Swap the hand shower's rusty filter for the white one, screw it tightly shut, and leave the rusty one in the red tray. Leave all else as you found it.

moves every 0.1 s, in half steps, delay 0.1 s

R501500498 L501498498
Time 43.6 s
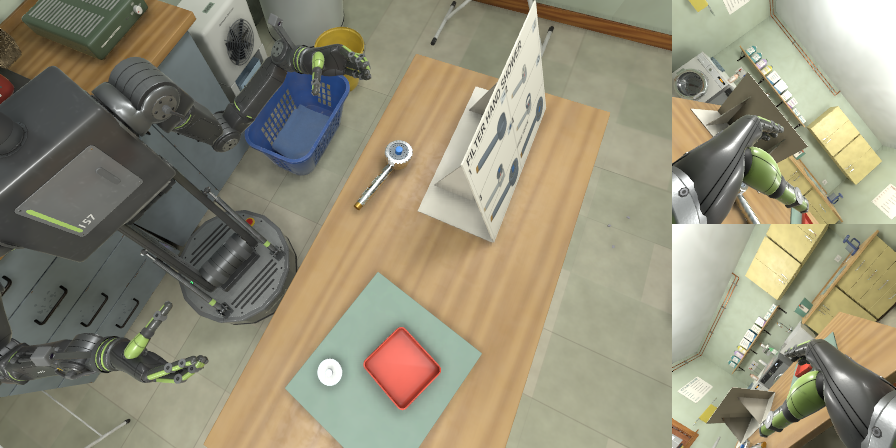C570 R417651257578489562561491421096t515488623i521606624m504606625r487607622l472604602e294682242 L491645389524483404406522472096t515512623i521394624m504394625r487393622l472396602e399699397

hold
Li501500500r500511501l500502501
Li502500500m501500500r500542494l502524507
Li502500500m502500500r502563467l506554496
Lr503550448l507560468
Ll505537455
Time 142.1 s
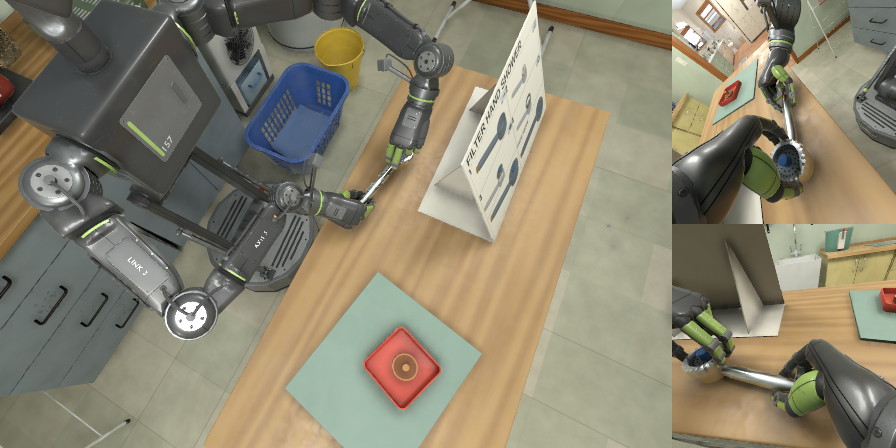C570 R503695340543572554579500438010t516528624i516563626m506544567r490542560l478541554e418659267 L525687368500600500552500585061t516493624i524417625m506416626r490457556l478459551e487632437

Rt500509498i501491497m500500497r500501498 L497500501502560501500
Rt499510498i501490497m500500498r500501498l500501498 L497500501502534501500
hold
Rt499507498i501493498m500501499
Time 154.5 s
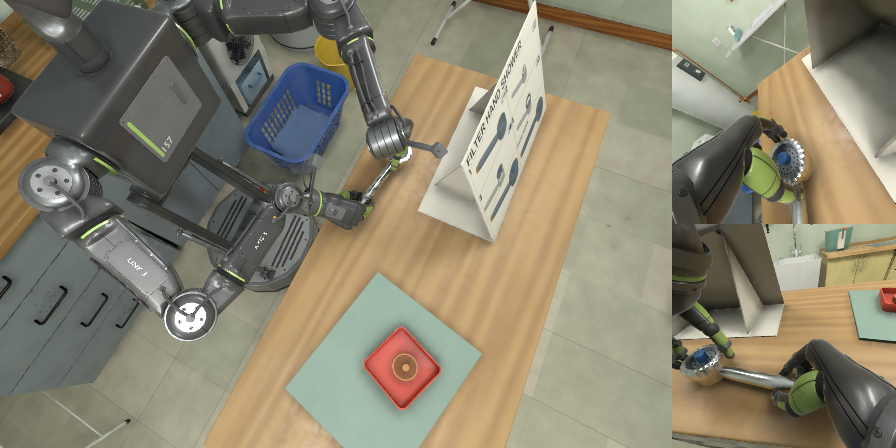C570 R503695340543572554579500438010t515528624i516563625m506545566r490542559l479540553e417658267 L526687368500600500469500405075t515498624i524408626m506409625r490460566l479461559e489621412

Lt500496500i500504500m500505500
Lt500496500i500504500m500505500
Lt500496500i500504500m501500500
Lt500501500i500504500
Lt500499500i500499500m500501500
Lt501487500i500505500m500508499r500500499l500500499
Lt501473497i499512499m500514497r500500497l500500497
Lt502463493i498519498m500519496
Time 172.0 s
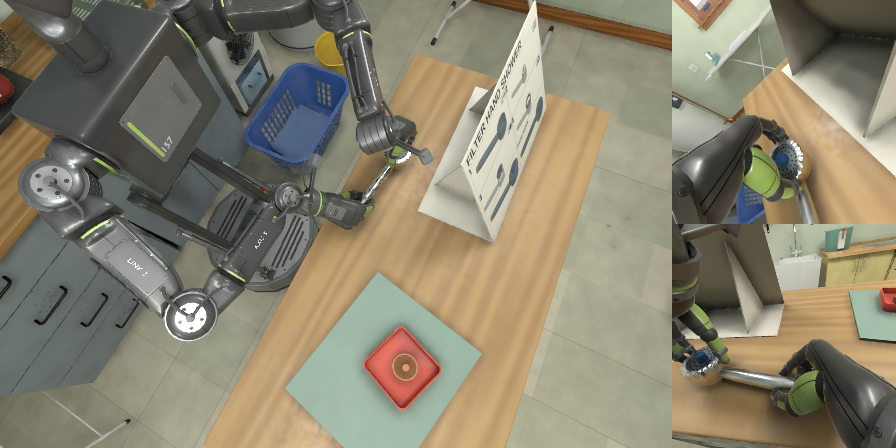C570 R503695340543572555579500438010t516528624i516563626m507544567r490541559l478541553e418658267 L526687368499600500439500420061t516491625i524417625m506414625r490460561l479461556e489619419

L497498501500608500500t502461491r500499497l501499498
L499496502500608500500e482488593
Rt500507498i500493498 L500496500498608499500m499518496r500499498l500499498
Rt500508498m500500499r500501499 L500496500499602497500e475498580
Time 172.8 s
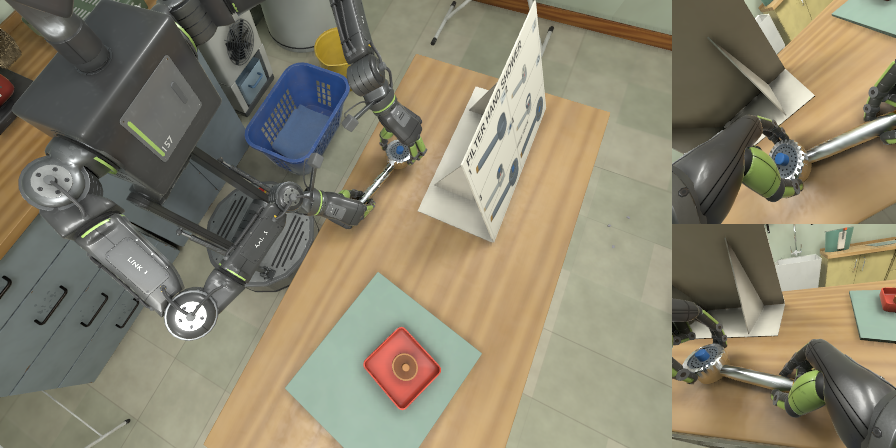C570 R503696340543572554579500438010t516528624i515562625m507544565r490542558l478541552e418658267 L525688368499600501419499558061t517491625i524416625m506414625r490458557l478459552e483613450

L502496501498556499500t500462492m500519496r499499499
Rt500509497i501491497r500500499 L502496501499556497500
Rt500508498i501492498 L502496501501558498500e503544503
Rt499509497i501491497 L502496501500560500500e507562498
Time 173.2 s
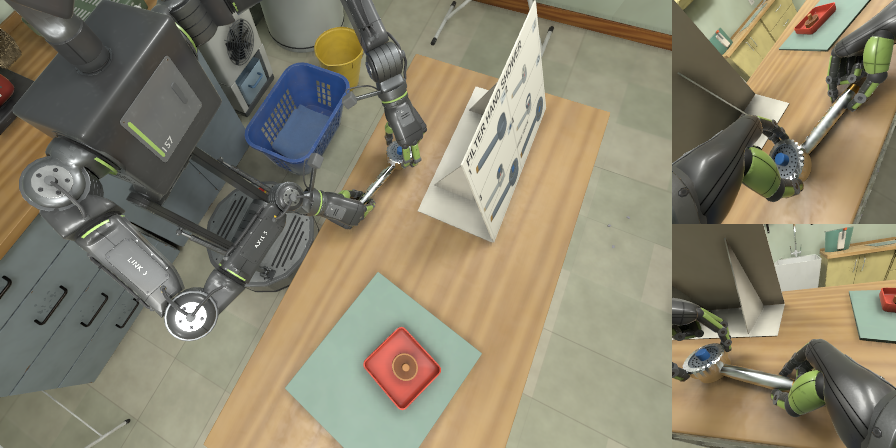C570 R503695340543572554579500438010t516529624i516562626m507545563r490543556l478542551e418658267 L525688368500600501453499588061t517491625i524416626m506414625r490457556l478458551e482615453

Rt499511497i501490497 L499496502498560499500e505560491
L497496501498572499500e511564472
L497496501500588500500e520562443
L497496501499598502500
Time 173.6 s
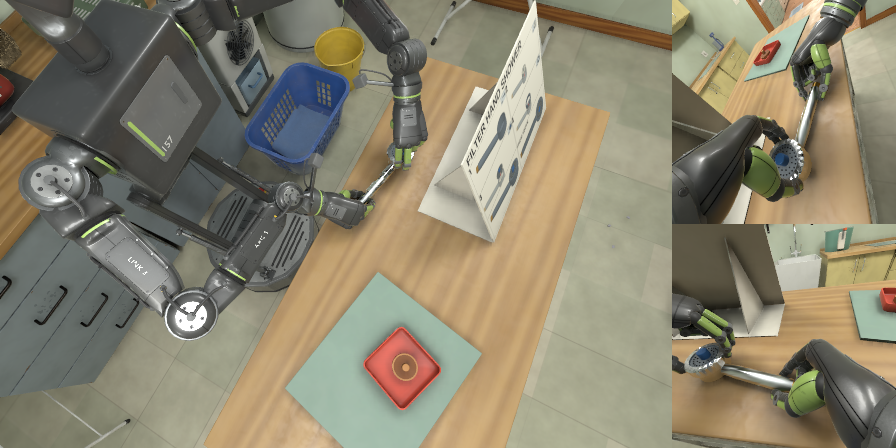C570 R503696340543572554579500438010t516528624i515562625m507545563r490543556l478542551e418658267 L525688368501600501500499600061t517491625i524416626m506414625r490457556l478458551e483628451

L498498499499606502500
L496498499500600500500
L496496499500582500500t500462492e515488398
Rt499508498i501493498 L494496498502556501500
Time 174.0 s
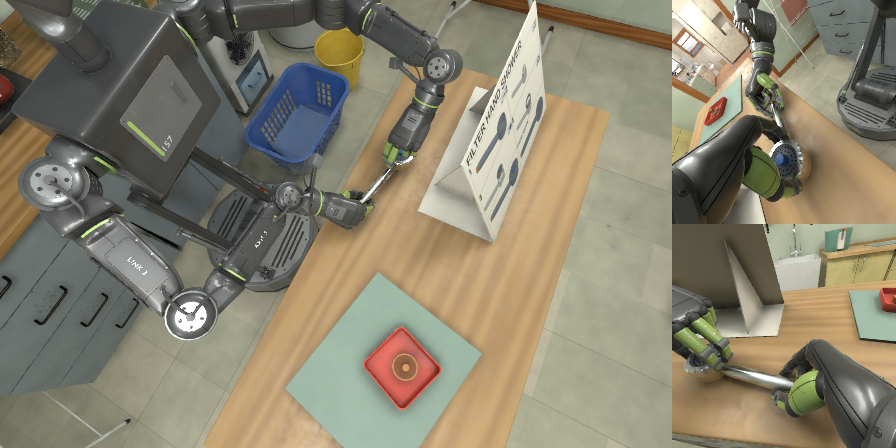C570 R503696340543572554579500438010t516528624i515562625m507545563r490543556l478542551e418658267 L525688368501600500569500573061t516491625i524417626m506414625r490457556l478458551e488633431

Rt499505499i501496499m500500501r500500501 L494496498502526501500
Rm500499502r500499502l501499501
Rm500499503l501499502
Rr500499502
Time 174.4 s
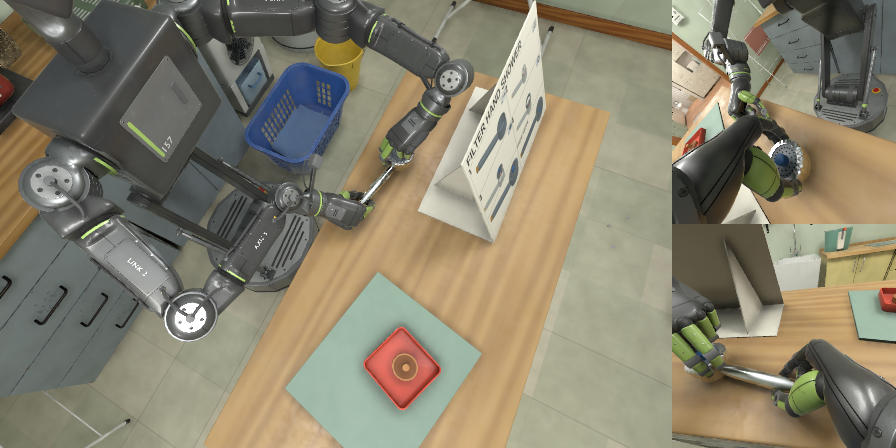C570 R503696340543572554579500438010t515528624i515563626m507545564r490542557l478542552e418658266 L525687368500600500585500553061t515491625i524417626m506414625r490457556l478458551e489632422

hold
Lt501471495i499514498m500515497
Lt500490500i500505500m500505500
Lt500501500i500499500m500499500
Lt500503500i500496500m500497500
Lt500504500i500494500m500495500
Lt500510499i500489500m500489500r500502503l501502502
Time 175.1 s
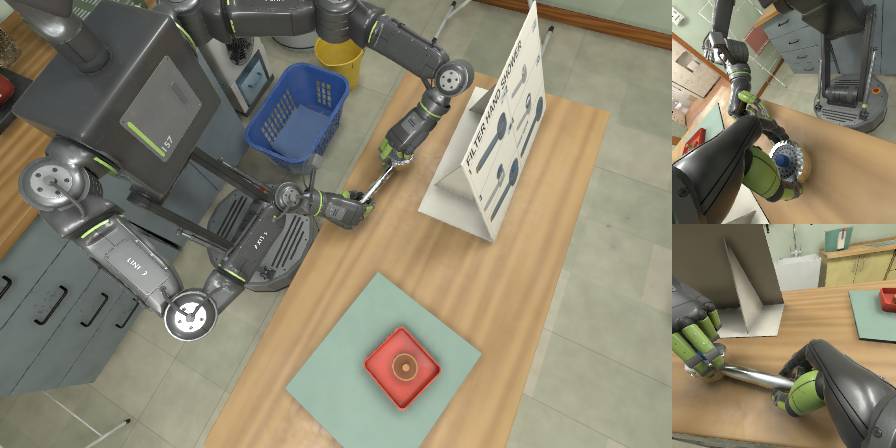C570 R503695340543572554579500438010t515528624i515563626m507544566r490541559l479541553e418658266 L525687368500600501585500553066t515494625i524415626m507413626r490457556l478458551e489632421

Li499493500m500494500r500502506l501502505
Lt500503500m500498500r500500505l501502505
L497498501500494500500r500500503l500501502
L497498501500472500500r500500502l500500502
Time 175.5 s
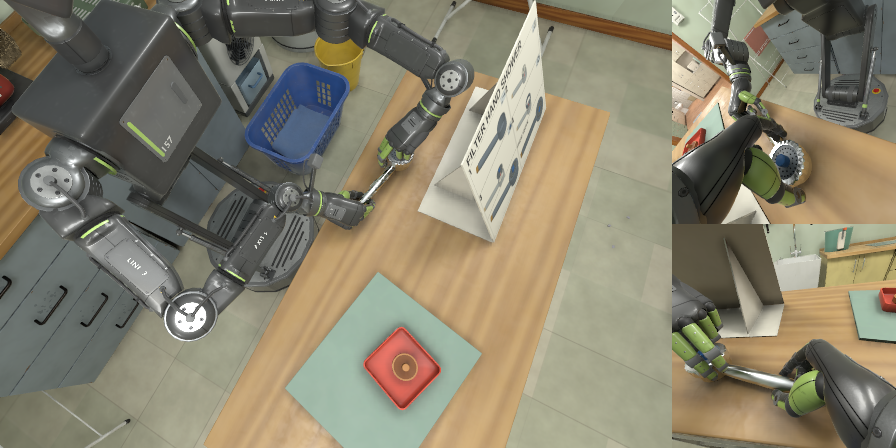C570 R503695340543572554579500438010t515528624i515563626m507544566r490541559l479541553e418658266 L525687368500600501585500553083t515503624i524406626m507405626r490459561l479461555e489631421

L497498501500444500500t500498500r500500502l500500502
L497498501500418500500t500499500r500500502e486498594
L498496499498402499500r500500502l500500502
L498494499498400499500
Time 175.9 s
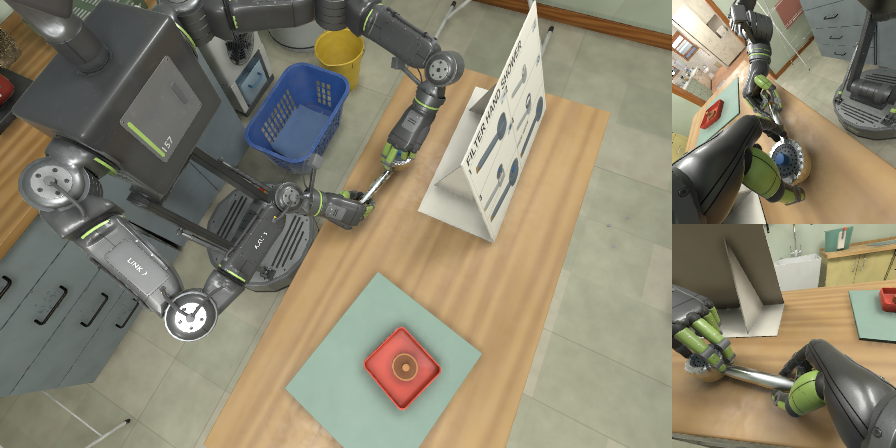C570 R503695340543572554579500438010t515528624i516563626m507544566r490541559l479541553e418658266 L525688368500600501558499582080t515500624i523406626m507406626r490459564l478461558e487632435

L498494499498406499500r500500501e474476576
L499496497498414499500r500501501
L499498497498426499500e488468532
L497498497498432499500
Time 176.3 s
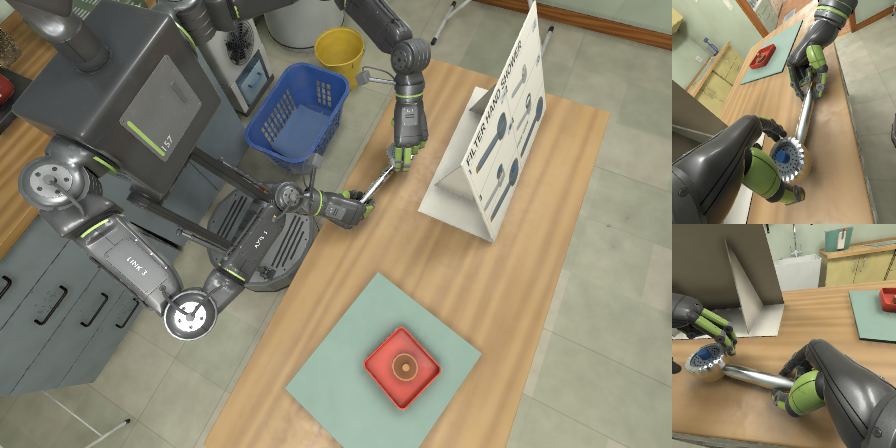C570 R503695340543572554579500438010t515528624i516563626m507544566r490541559l479541553e418658267 L525687368500600501490499599080t515500624i523406626m507406626r490459565l478461559e482627452

L496496499498434499500
L496496499500436500500e498492506
L497498497499436502500
Rt500505499i501494498m500500501 L499498497499434502500
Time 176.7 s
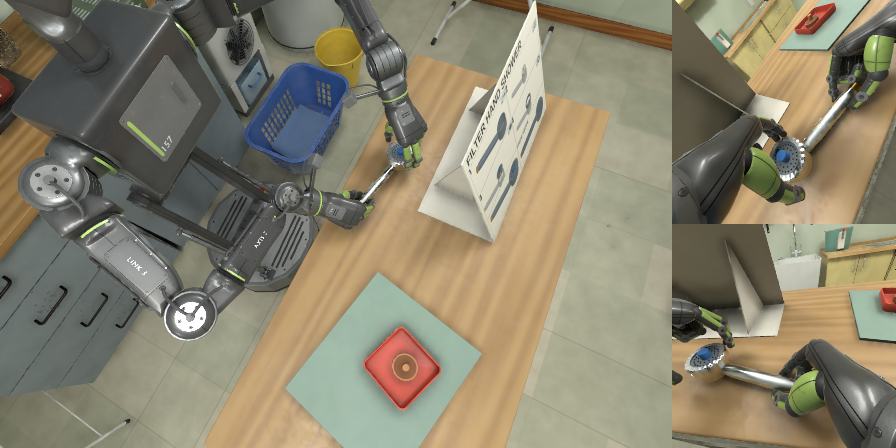C570 R503695340543572554579500438010t515528624i516563626m507544566r490541559l479541553e418658267 L525687368500600501443499582080t515500624i523406626m507406626r490460566l478461559e481622455

L498498499500426500500
L499498497501416498500
Ri500495499 L501498498500406500500
L498498499500396500500
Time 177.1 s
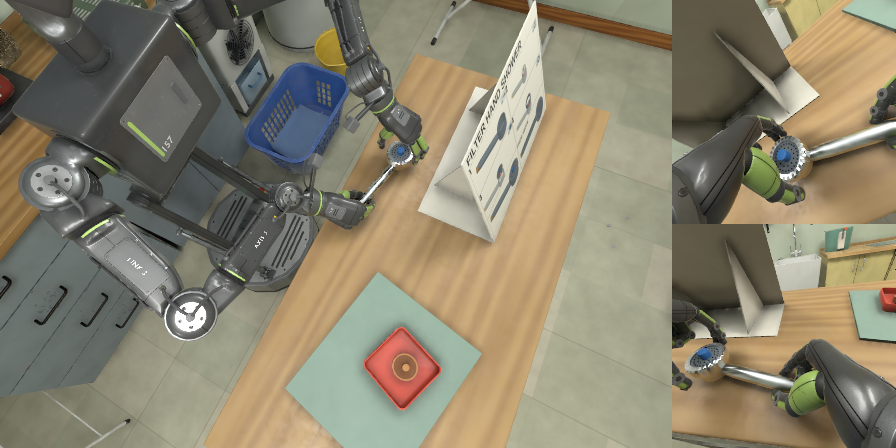C570 R503695340543572554579500438010t515528624i516563625m507544567r490541559l479541553e418658267 L526688368500600500408500539080t515500624i523406626m507406626r490460566l478461559e483624451

L497498501502390501500e527510406
Re498500499 L498498499502390501500
L498498499502390501500e516512400
L493504502503390503500e510502399
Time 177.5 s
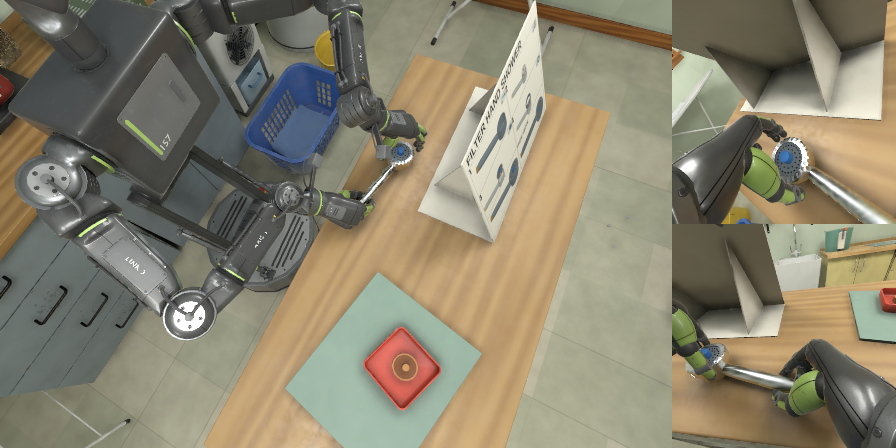C570 R503695340543572554579500438010t515529624i515563626m507544567r490541559l479541553e418658267 L526687368501600499408500460080t515500624i523406626m507406626r490460566l478461559e488626433

Rt500505499i501493498 L496496501501402503500e505474409
Rt500504499i501494499 L496498501501420503500e502468427
Re502500501 L496494501500446500500e497474449
L496496501500476500500
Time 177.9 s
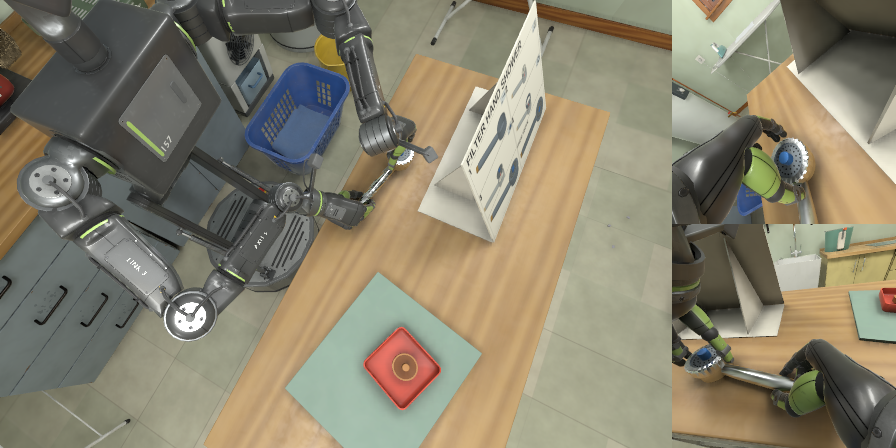C570 R503695340543572554579500438010t515528624i515563625m507544567r490541559l479541553e418658267 L526687368500600500453500412080t515500624i523406626m507406626r490460566l478461559e489623415

hold
hold
hold
Lt500495500i500504500m500504500
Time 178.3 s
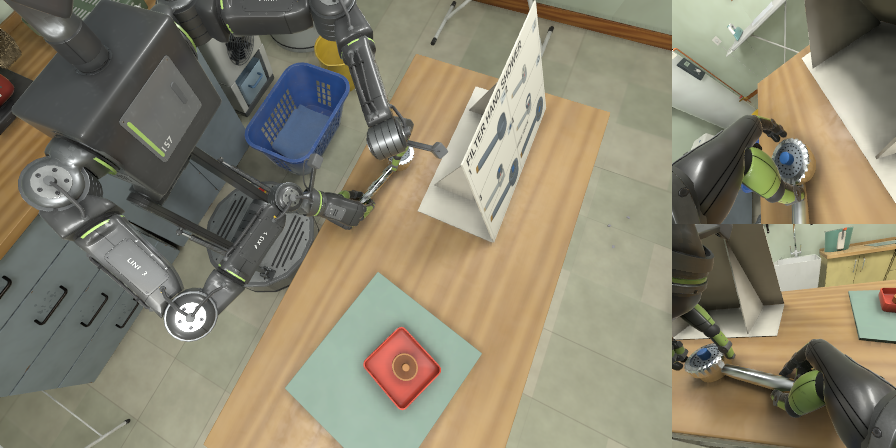C570 R503695340543572554579500438010t515528624i515563626m507544567r490541559l479541553e418658267 L526687368500600500469500405080t515500624i523406626m507406626r490460566l478461559e489622412

hold
Lt500495500i500504500m500505500
Lt500499500i500504500m500505500
Li500504500m500505500
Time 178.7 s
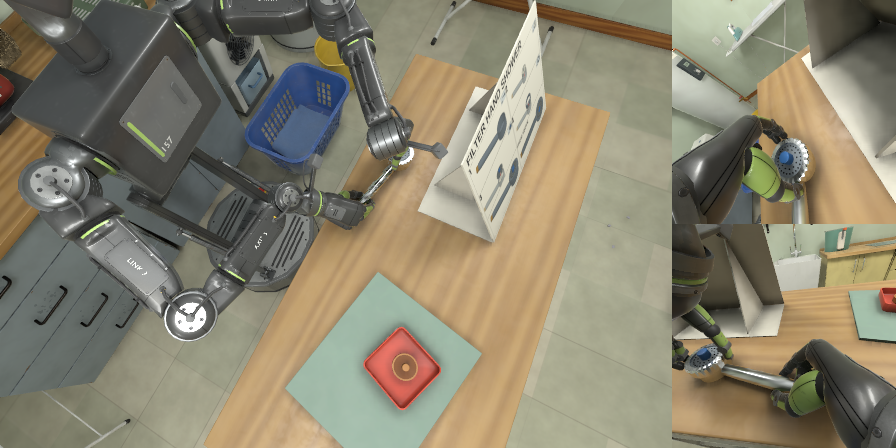C570 R503695340543572554579500438010t515528624i515563626m507544567r490541559l479541553e418658267 L526687368500600500469500405071t515496624i523410626m506410626r490460566l478461559e489622412

Li500504500m500505500
Li500504500m500505500
Li500504500m500505500
Li500499500m500501499
Lt500485500i500505500m500506499r500500499l501500499
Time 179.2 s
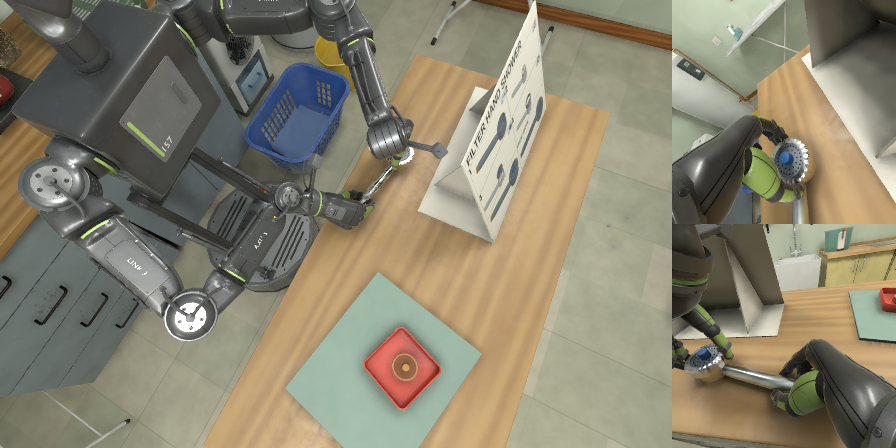C570 R503695340543572554579500438010t515528624i515563626m507544567r490541559l479541553e418658267 L526687369500600500469500405066t515497624i523415626m506417626r490460566l478461559e489622412

Lt501471498i499512499m500512497r500500497l501500497
Lt502461494i499518498m499518496
L497498501500514500500r500500497l501500497
L497498501500538500500t503462493i499519497m499520495r500500497l501499498
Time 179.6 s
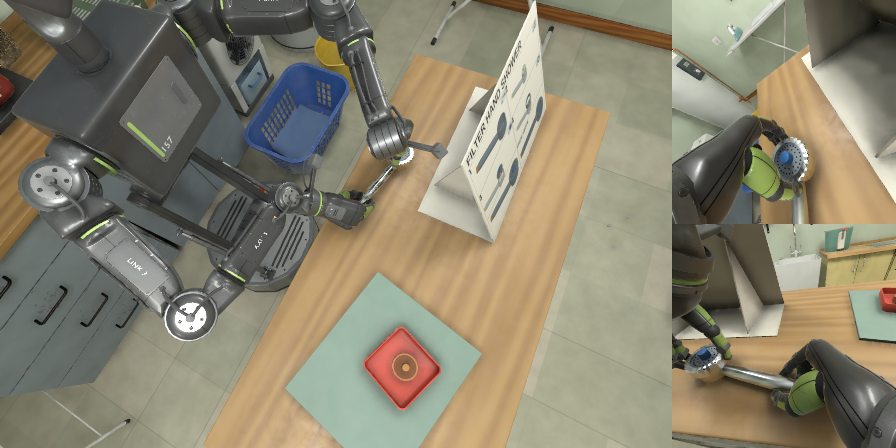C570 R503695340543572554579500438010t515528624i515563626m507544567r490541559l479541553e418658267 L526687368500600500469500405062t515494625i524416625m506417625r490460563l479461557e489622412

L498498499500564500500l501499498
L498498499500584500500m500519495r500500497l500500498e499476556
L498496499501596498500
L496496499501598498500r500499497l500500498
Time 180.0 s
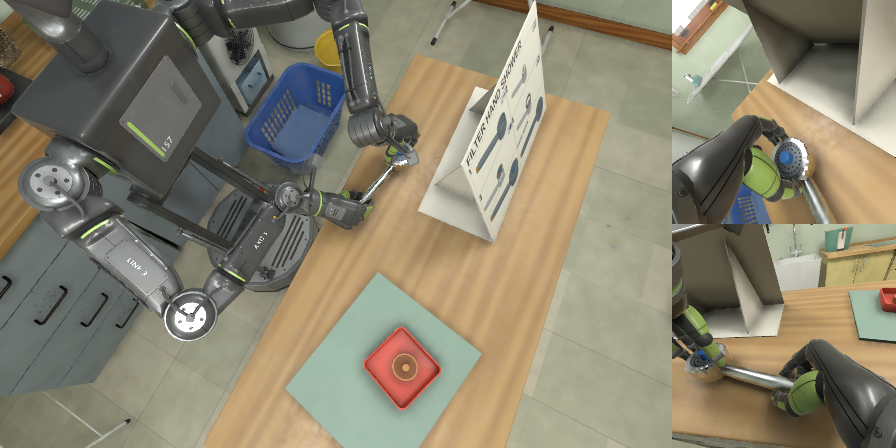C570 R503695340543572554579500438010t515528624i515563626m507544567r490541559l479541553e418658267 L526687368500600500424500435062t516493625i524416625m506417625r490460560l479460554e489618421

L496496499500600500500e486486586
L496496499498600499500
Rt500507499i501494498 L494496498498586499500t501463493r500499499l500499499
Ri501493498m500500499r500501499 L495496496498562499500e485498548
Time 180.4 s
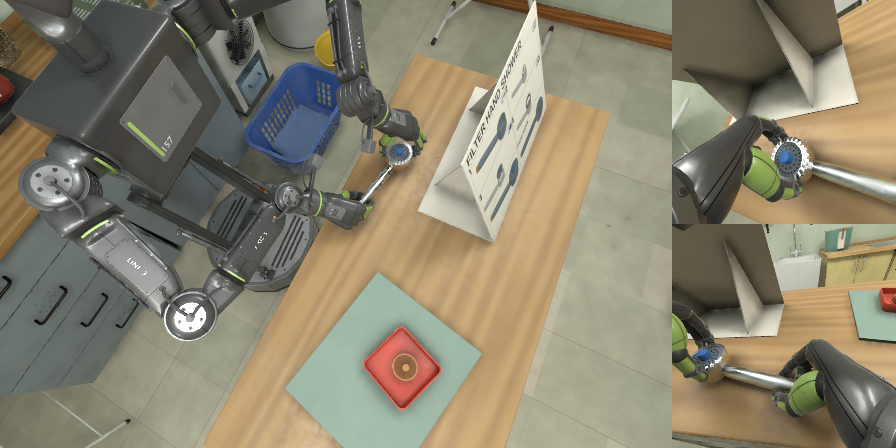C570 R503695340543572554579500438010t515528624i515563626m507544567r490541559l479541553e417658266 L526688369500600501400500504062t516493625i524416625m506417625r490459557l479460552e487616440

Rt500509498i501491497m500501498l500500499 L497496495498546499500
Rt501510497i502490497m500500497r499501498l500501498 L497496497500542500500i498520498r500499499l500499499
Rt501511497i502489497m500501498 L496496499500540500500
Rm500500498r500501498 L496496499498540499500
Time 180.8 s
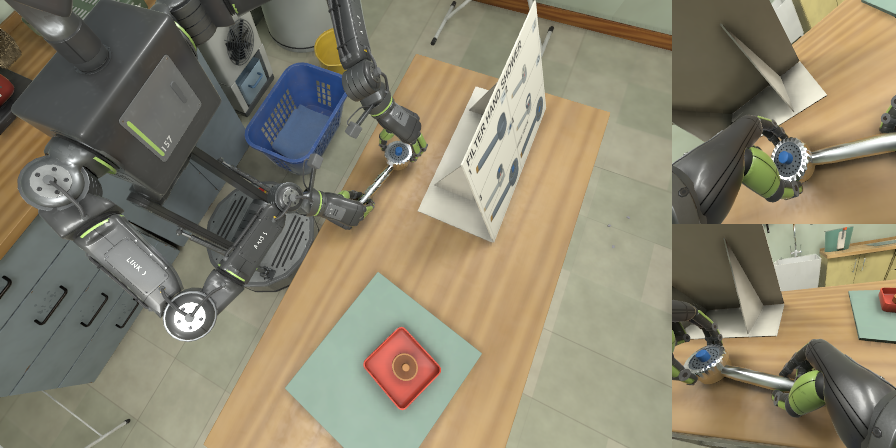C570 R502695340543572555579500438010t515528624i516562625m507544564r490543557l478541552e417658266 L526688368500600501408500540062t515493625i523416625m505417625r490458556l478459551e484615448

L496496499498536499500e495496511
L496496499500528500500
L497496497500522500500
L495498496500522500500
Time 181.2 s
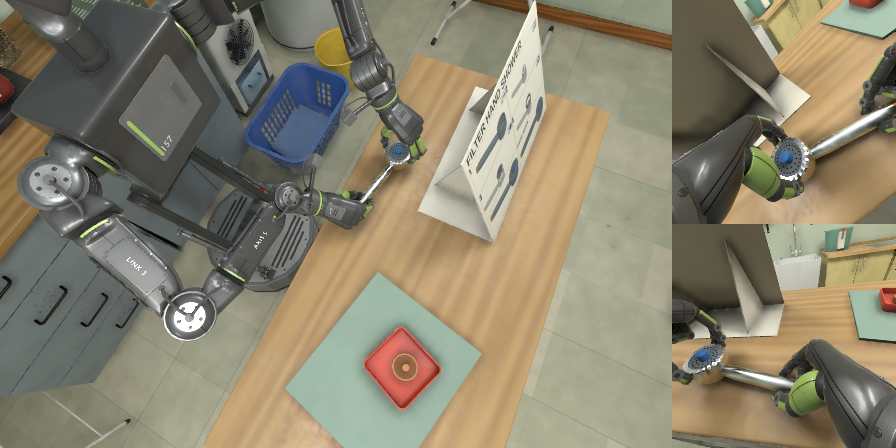C570 R502695340543572554579500438010t515528624i516562625m507545563r490543556l478542551e417658266 L526687368501600500421500561062t517493625i523415625m505417625r490458556l478458551e482615452

L494498498499522502500t498464493r499499500
L494496498499520502500
L494496498500522500500
L494498498502522501500t496464493
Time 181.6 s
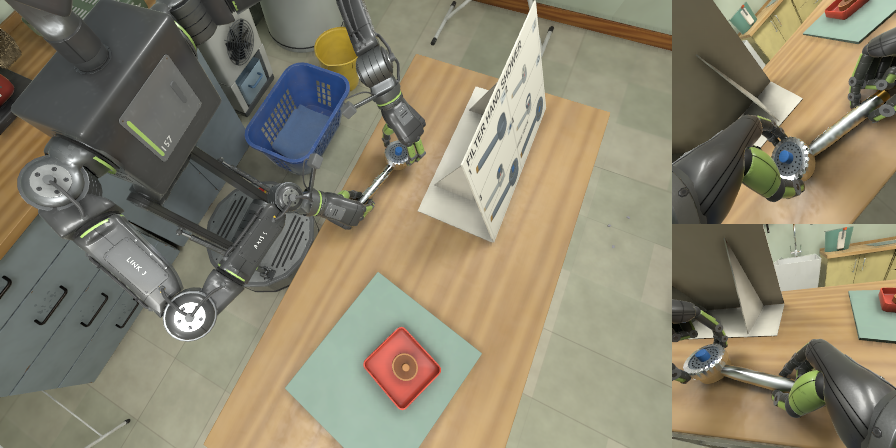C570 R502695340543572554579500438010t515528624i516561625m507545563r490543556l478542551e417658266 L526687368500600500431501572061t518492625i522415625m505417625r490457556l478458551e481615453

L494498498502518501500
Lt493464493m502519496
hold
hold
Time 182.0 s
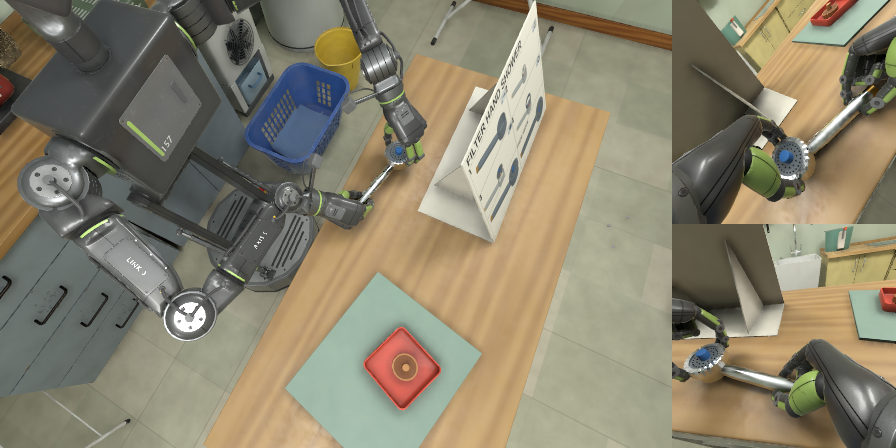C570 R502695340543572555579500438010t515528624i516561625m507545563r490543556l478542551e417658266 L526687368501600500437501578061t519492625i522415625m505417625r490457556l478458551e481615454

L492498498499512502500t492464492
L492498498501522503500
R501498498500500500500 L492498500501522503500
L492498498502518501500t492465493
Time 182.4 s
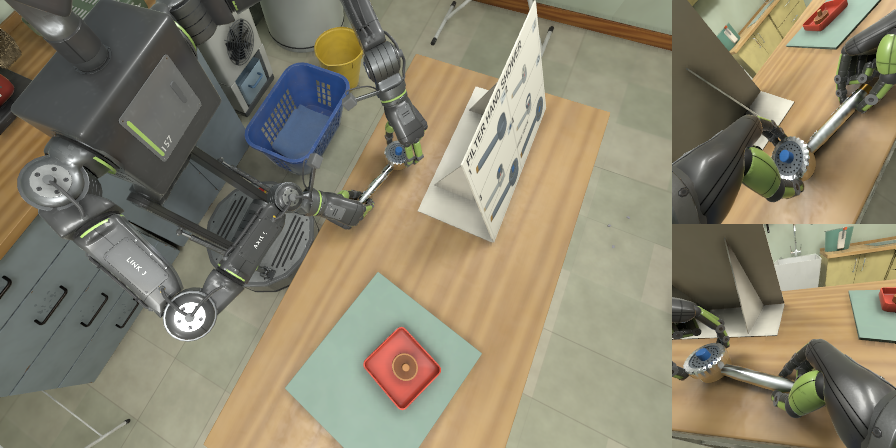C570 R502695340543572555579500438010t515527624i516561625m507545563r490543556l478542551e417658266 L526687368501600500444501583061t518492625i522415625m505417625r490457556l478458551e481615454

R501498498 L490500497502512501500
Rt502513497i501492497 L490500499
hold
Lt490465492i501522497
Rt501510498i501494499 Lt496474496i500516498m501515497
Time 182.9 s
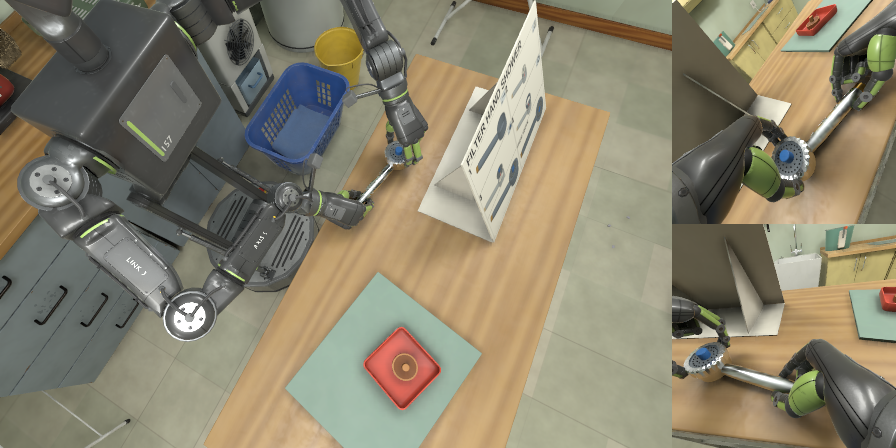C570 R502695340542572555579500439010t515527624i516560625m507545563r490543556l478542551e417658266 L526687368501600499448501585061t518492625i522415625m505417625r490457556l478458551e481616454

Rt500503500i500498500 Lt497491500i500506500m501505500
Rt500499500i500501500 Lt500501500i500499500m500499500
Rt500497500i500503500 Lt500503500i500497500m500497500
Rt500495500i500505500 Lt500504500i500495500m500495500
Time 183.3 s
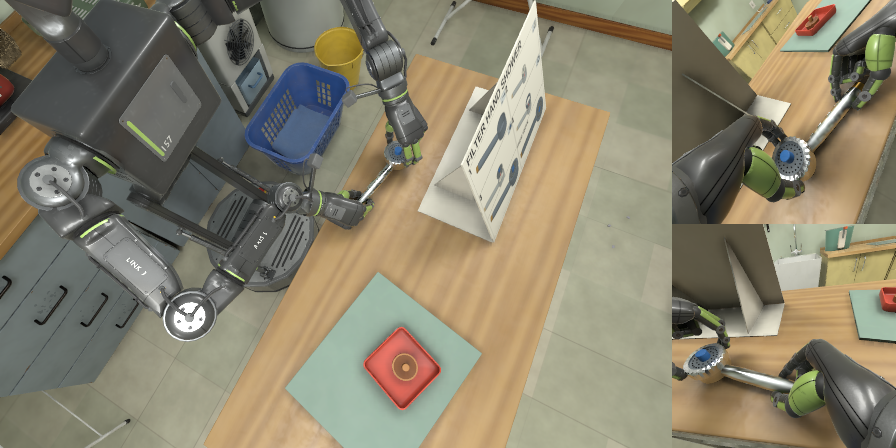C570 R502695340543572555579500438012t515526625i515561625m507545563r490543556l478542551e417658266 L526687368501600500449501586063t518494625i522414625m505417626r490457556l478458551e481616454

Rt500488500i499514500m500501504r500498503l501498502 Lt499511499i501488500m501487499r500502503l500502504
Rt500490500m500499504r500499503l501498503 L498498499t498508500i501492500m501489500r500501503l500501503
Rt500495500i500508500m500500506r500498507l500498506 Lt498504500i501497500m501494500r500502506l501502505
Rm499500506r500500504l500499505 Lt498499500r500500504
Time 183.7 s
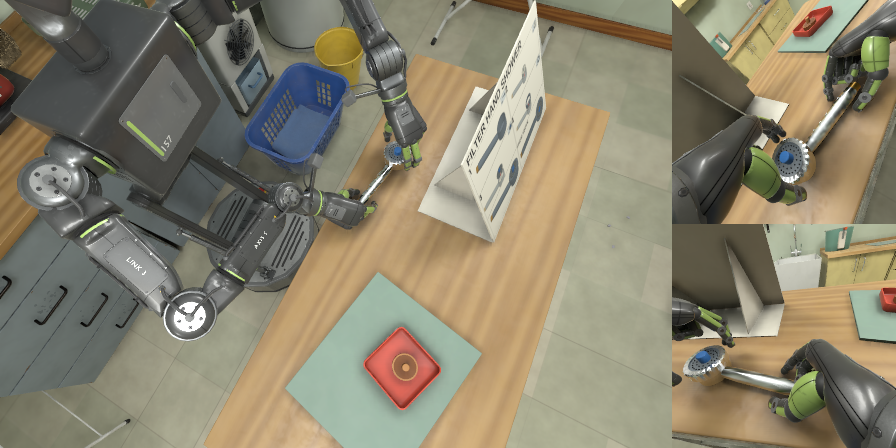C570 R503695340543572555579500438028t515516625i515574625m507545566r490542559l479540553e418658267 L525687368500600500450500586084t517503624i523403626m505405625r490458559l478460553e481616454

Ri500501500m499500506r500500504 Li501501500r500500504l501500502
R496494499t500501500m500499505r500500502l500500502 L498494499r500500502l500500502
R493474496l500500502 L496478499r500500502e497486501
R490452491t500502500r500499502 L496460499r500500502l500500502e494478505
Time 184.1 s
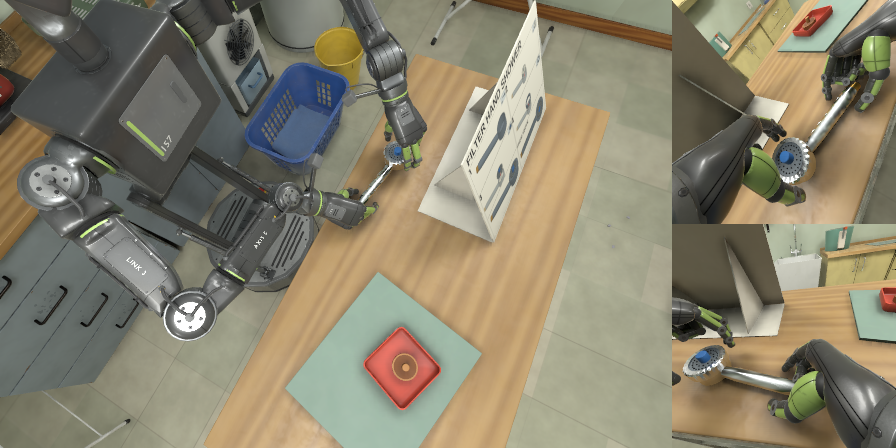C570 R502695340543572555579500438030t515515625i515576625m506544573r490541564l478539558e418658266 L525687368500600500450500586083t515502624i524405626m506404626r490459563l478460557e481616454

R488438486 L494448500500498500500
R483430480 L489442503499492497500r500501501l501500501
R475424471e487454467 L479444508494482494500l501500501
R471420466e481448461 L469450511492472491500r500501501
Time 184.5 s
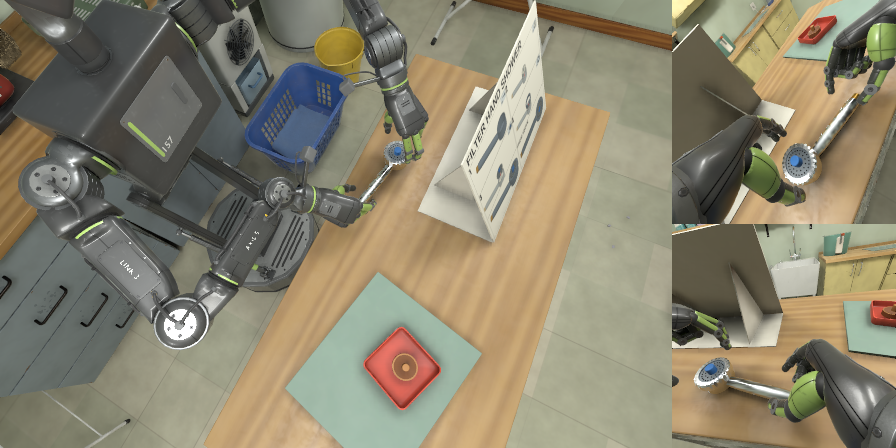C570 R500683337543572554579500438028t515517625i515576625m507543574r490540566l478539560e417652262 L524677369501600500447501585083t515502624i524405626m506404626r490459565l478461559e479611456

R473434471 L460456515491462489500
R480452477 L455456517489456488500
R487474488 L454456519488454486500
R495490496 L457460516488456486500
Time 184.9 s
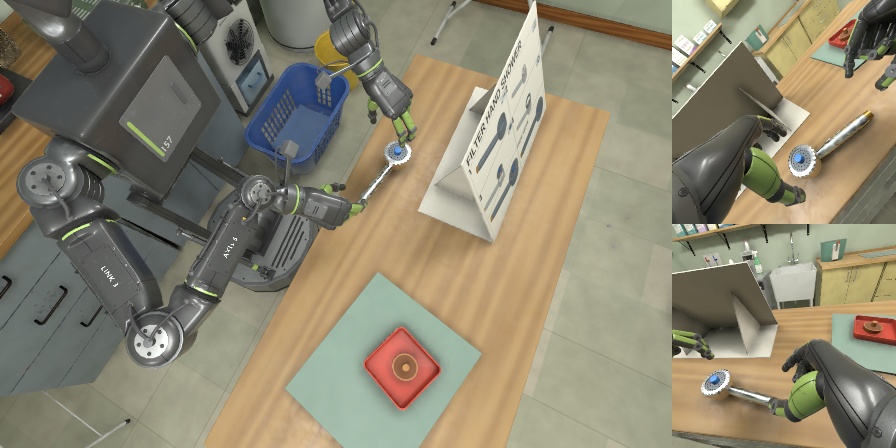C570 R495669331543572554578500438028t515517625i515576625m507543574r490540566l478539560e413643256 L517667372511599494427512567083t515502624i524405626m506404626r490460566l479461559e474608464

L462464513489462488500
L470472510490470491500
L484484505495482494500
hold
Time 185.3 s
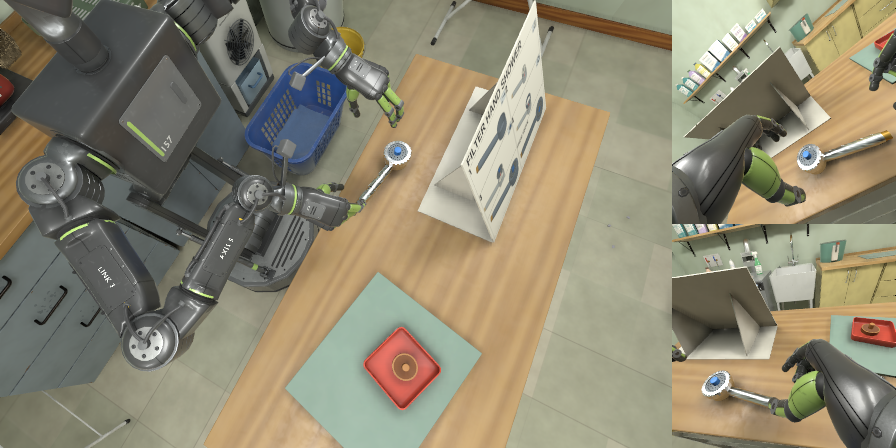C570 R495668330543572554579500438028t515517625i515576625m507543574r490540566l478539560e413643255 L509659375523597489413526542083t515502624i524405626m506404626r490460566l479461559e472608467

hold
hold
L496498499
hold
